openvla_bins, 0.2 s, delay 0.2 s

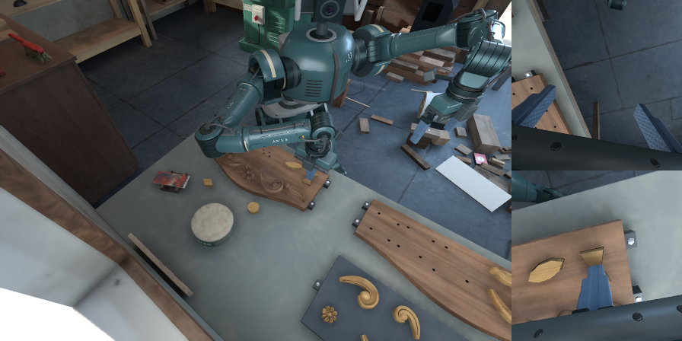R 175 16 801, 3 60 80, 78 48 -39, 0. L 487 -105 684, 3 61 79, 93 -31 20, 110. Base. Camera 697, -3 -61 -79

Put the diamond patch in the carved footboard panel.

127 116 112 128 128 128 0 128 128 128 128 128 128 255 128 128 128
